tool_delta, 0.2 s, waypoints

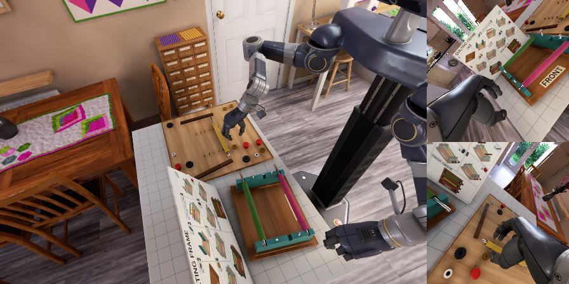R 25 708 633, 6 100 2, -96 6 -27, 32, tips 15 23 124, 24 71 125, 6 71 125, -10 40 66, -21 39 60. L 288 663 166, 0 100 0, 100 0 -1, 32, tips 15 -23 124, 23 -70 125, 6 -70 125, -10 -40 66, -22 -39 60. Base. Camera 1715, -8 76 65, 99 10 0

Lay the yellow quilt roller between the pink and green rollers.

R449517511497500498499t500500500i500500500m500500500r500500500l500500500 L500500500500500500499t501500499i500500500m500500500r500500499l500500500 B500500500
